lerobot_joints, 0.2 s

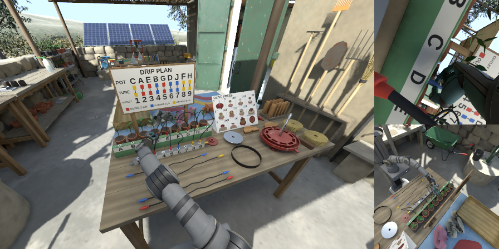R joints -31 66 -24 55 91 -33 -129, 750 83 950, 49 -81 -33, 87 48 12, 1, tips 13 29 90, 16 48 92, 6 37 53. Torso joints 523. Base. Head -20 34. Camera 23 129 1513, 78 -28 -57, -34 -94 0
{"j1.pos": -31.2, "j2.pos": 65.8, "j3.pos": -24.1, "j4.pos": 55.2, "j5.pos": 91.2, "j6.pos": -32.7, "j7.pos": -129.1, "grip.pos": 1, "thumb_x.pos": 13.1, "thumb_y.pos": 29.2, "thumb_z.pos": 89.7, "index_x.pos": 15.6, "index_y.pos": 47.9, "index_z.pos": 91.9, "middle_x.pos": 5.5, "middle_y.pos": 37.4, "middle_z.pos": 52.9, "t1.pos": 522.6, "forward.pos": 0.0, "left.pos": 0.0, "turn_left.pos": 0.0, "pan.pos": -19.8, "tilt.pos": 34.5}

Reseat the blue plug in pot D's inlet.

{"j1.pos": -31.6, "j2.pos": 65.5, "j3.pos": -24.0, "j4.pos": 55.8, "j5.pos": 91.2, "j6.pos": -32.8, "j7.pos": -129.2, "grip.pos": 1, "thumb_x.pos": 17.1, "thumb_y.pos": 43.5, "thumb_z.pos": 82.3, "index_x.pos": 18.4, "index_y.pos": 32.7, "index_z.pos": 81.9, "middle_x.pos": 5.5, "middle_y.pos": 37.4, "middle_z.pos": 52.7, "t1.pos": 522.5, "forward.pos": 0.0, "left.pos": 0.0, "turn_left.pos": 0.0, "pan.pos": -19.8, "tilt.pos": 34.5}
